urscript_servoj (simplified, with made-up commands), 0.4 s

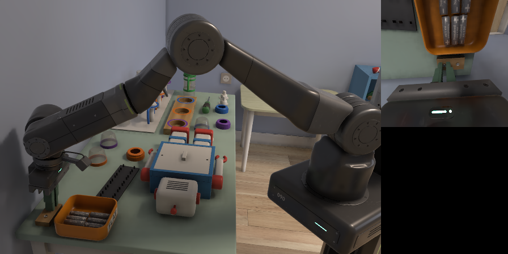R joints 23 71 43 -2 60 16, 700 -343 28, 8 -6 -99, 61 79 0, 8. Torso joints 430. Base. Camera 776 386 585, -49 -75 -45, -85 53 4
servoj([0.3947, 1.2436, 0.7573, -0.0272, 1.0394, 0.2731])
rq_move(237)
set_torso([0.430])
set_base([0.000, 0.000, 0.0000])

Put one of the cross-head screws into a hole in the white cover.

servoj([0.3956, 1.2360, 0.7564, -0.0264, 1.0492, 0.2716])
rq_move(244)
